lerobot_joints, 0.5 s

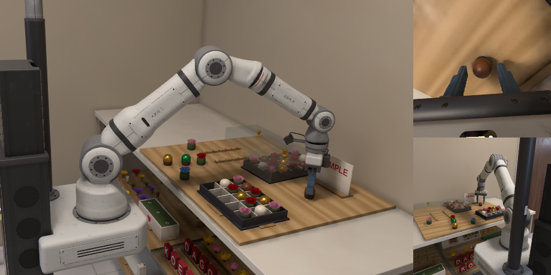R joints 17 42 77 0 60 28, 672 -187 829, 1 0 -100, 71 71 1, 50. Torso joints 362. Base. Camera -265 -1177 1404, 46 83 -31, 88 -47 6
{"j1.pos": 17.0, "j2.pos": 42.3, "j3.pos": 77.4, "j4.pos": 0.1, "j5.pos": 59.9, "j6.pos": 27.8, "grip.pos": 45, "t1.pos": 362.1, "forward.pos": 0.0, "left.pos": 0.0, "turn_left.pos": 0.0}

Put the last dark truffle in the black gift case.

{"j1.pos": 17.0, "j2.pos": 42.1, "j3.pos": 77.3, "j4.pos": 0.1, "j5.pos": 60.2, "j6.pos": 27.8, "grip.pos": 26, "t1.pos": 362.1, "forward.pos": 0.0, "left.pos": 0.0, "turn_left.pos": 0.0}
